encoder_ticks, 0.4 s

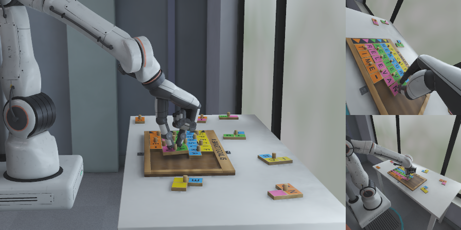R joints 24 -13 133 30 51 -93, 477 -52 56, 0 0 -100, 88 47 0, 0, tips 22 51 177, 23 79 178, 9 64 92, -14 60 82, -31 58 74. Torso joints 304. Base. Camera 384 -1474 448, 6 97 -22, 100 -6 0
2316,1903,3558,2389,2624,994,0,22,51,177,23,79,178,9,64,92,-14,60,82,-31,58,74,304,0,0,2048

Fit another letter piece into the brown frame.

2283,1913,3538,2312,2611,1102,1,23,58,175,23,74,177,9,64,92,-14,61,81,-30,58,75,304,0,0,2048
